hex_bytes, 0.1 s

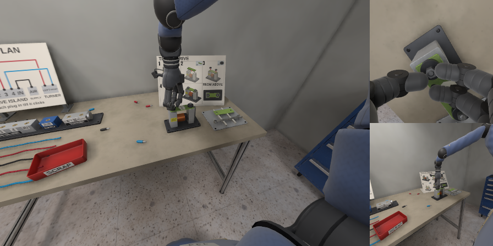R -51 313 492, 0 100 0, 33 0 94, 4, tips 0 -15 159, 15 13 161, -15 8 158. Base. Head -14 40. Camera 433, 0 64 76, 100 0 0

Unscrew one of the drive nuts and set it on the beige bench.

800800800800800800ED6800800800800800800800800800800800800800800
